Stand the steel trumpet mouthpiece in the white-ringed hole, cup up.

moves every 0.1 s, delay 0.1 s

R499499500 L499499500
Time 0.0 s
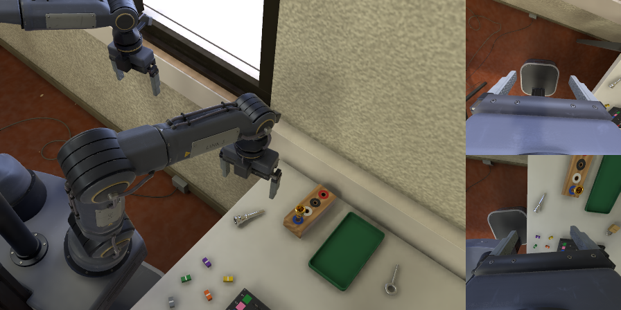C553 R511720393500600500587500451110e452638347 L438719472500600500587500451110e366643446

R499501502502505499500
R499504505505512498495
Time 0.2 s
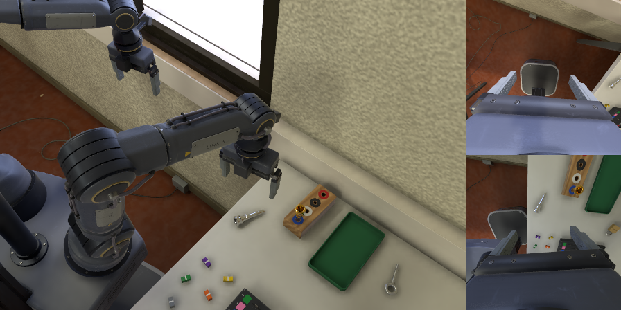C553 R511720393500600500587500451110e452638347 L438719472500600500587500451110e366643446

R498508508508521497500 L498500499
R498511511511530496494
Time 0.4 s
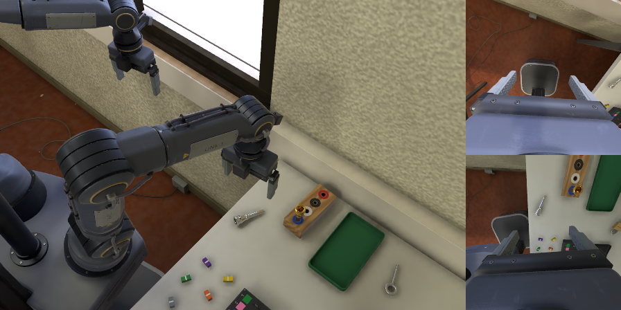C553 R512721394502600504581501442105e451638347 L438719472500600500587500451110e366643446

R499513512513534497500
R499513512514535498493 L499499500
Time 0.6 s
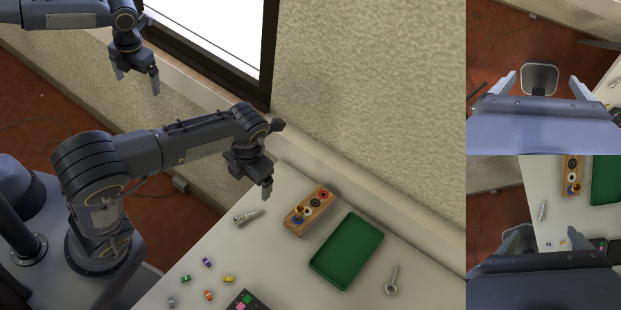C553 R511724396506599511566505425099e450638346 L438719472500600500587500451110e366643446

R499513511514535500500
R498513510514535501493
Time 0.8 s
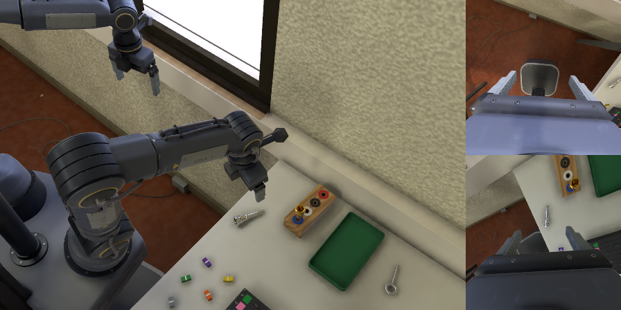C553 R511727399511598519546512412092e448637345 L438719472500600500587500451110e366643446

R499513508514536503500
R499513507514534504493
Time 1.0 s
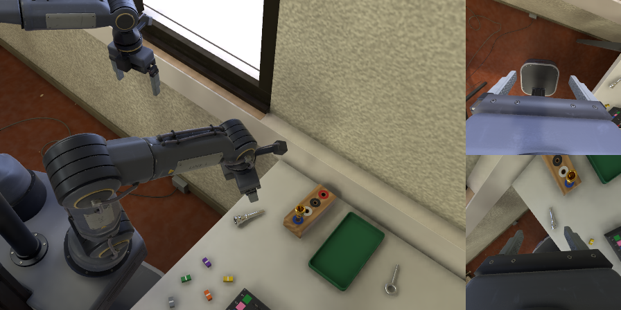C553 R511730401515596525523522405085e447637344 L438719472500600500587500451110e366643446

R499513507515535504500
R498513506515535505493
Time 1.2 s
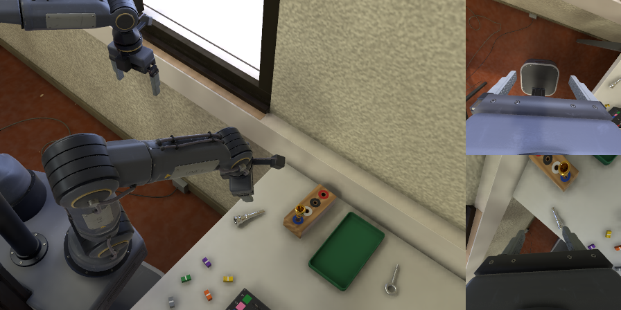C553 R511733403519593531498532405078e447637344 L438719472500600500587500451110e366643446

R498513504515534506500
R498513504515533507494
